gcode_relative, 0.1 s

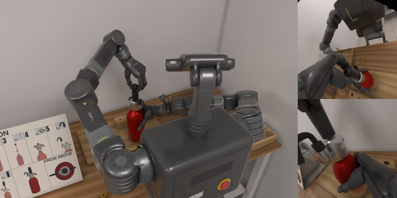R 454 2 121, -11 83 -55, 99 14 1, 89, tips 15 -2 126, 21 106 122, 4 98 127, -13 100 123, -28 99 105. L 460 -8 313, 1 0 -100, 81 59 0, 21, tips 15 -28 124, 23 -65 125, 5 -63 125, -10 -43 56, -22 -42 51. Base. Camera -443 359 1002, 71 -34 -61, -43 -90 1

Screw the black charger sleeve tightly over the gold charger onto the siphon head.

T1 G91 G1 X0.0 Y0.0 Z0.0 A0.0 B0.0 C0.0 S74.1
T2 G91 G1 X-0.1 Y0.5 Z0.1 A0.0 B0.0 C0.0 S5.6
T2 M100 (thumb) -1.3 -0.9 0.2
